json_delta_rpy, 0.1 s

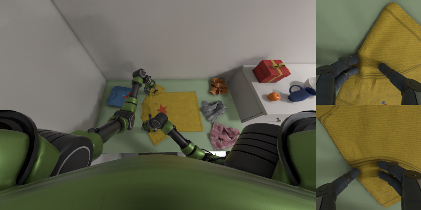R 272 59 798, 0 0 -100, 5 -100 0, 37, tips 0 -27 146, 12 27 147, -12 27 146. L 609 62 798, 0 0 -100, -2 -100 0, 38, tips 0 29 145, 12 -26 146, -12 -27 147. Base. Head 0 64. Camera 94 0 1603, 43 0 -90, 0 -100 0

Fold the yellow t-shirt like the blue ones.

{"right": {"grip": 0.22, "thumb": {"thumb_x": 0.0, "thumb_y": 1.2, "thumb_z": 0.0}, "index": {"index_x": 0.0, "index_y": -1.2, "index_z": -0.1}, "middle": {"middle_x": 0.0, "middle_y": -1.4, "middle_z": 0.0}}, "left": {"grip": 0.24, "index": {"index_x": 0.0, "index_y": 1.3, "index_z": 0.0}, "middle": {"middle_x": 0.0, "middle_y": 1.1, "middle_z": 0.0}}}
